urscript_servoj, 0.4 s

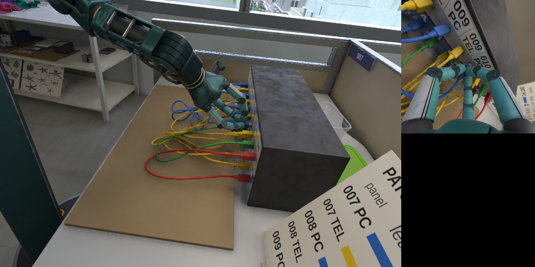R joints 63 2 76 45 -70 11, 375 -332 123, 59 -55 -60, -38 -84 40, 5, tips 0 -15 151, 2 1 149, -12 7 151. Torso joints 830. Base. Camera -40 -687 442, 52 64 -57, 81 -59 7
servoj([1.1058, 0.0386, 1.3342, 0.7934, -1.2257, 0.1850])
rq_move(247)
set_thumb([0.000, -0.015, 0.151])
set_index([0.002, 0.001, 0.149])
set_middle([-0.012, 0.007, 0.151])
set_torso([0.830])
set_base([0.000, 0.000, 0.0000])

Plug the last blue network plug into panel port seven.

servoj([1.1006, 0.0544, 1.3129, 0.7935, -1.2160, 0.1840])
rq_move(255)
set_thumb([-0.001, -0.001, 0.144])
set_index([-0.003, -0.002, 0.146])
set_middle([0.003, -0.008, 0.140])
set_base([0.000, 0.000, -0.0001])
